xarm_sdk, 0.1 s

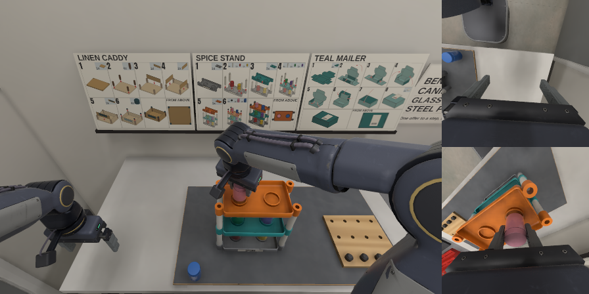R 431 -57 299, 22 -13 -97, 50 86 0, 41. L 298 348 217, 0 0 -100, 0 100 0, 110. Base. Head 0 41. Camera 56 1 788, 75 0 -66, 0 -100 0
right.set_servo_cartesian([430.8, -57.3, 299.1, 179.9, 14.7, 149.8])
right.set_gripper_position(318)
left.set_servo_cartesian([298.3, 348.2, 217.3, -180.0, -0.1, -180.0])
left.set_gripper_position(850)
base.move(0.0, 0.0, 0.0)
head.move(0.0, 41.0)

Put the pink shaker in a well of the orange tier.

right.set_servo_cartesian([430.0, -57.5, 287.4, 180.0, 14.7, 149.8])
right.set_gripper_position(242)
left.set_servo_cartesian([298.5, 348.1, 217.3, -180.0, -0.1, -180.0])
base.move(0.1, 0.0, 0.0)
head.move(-0.1, 41.1)
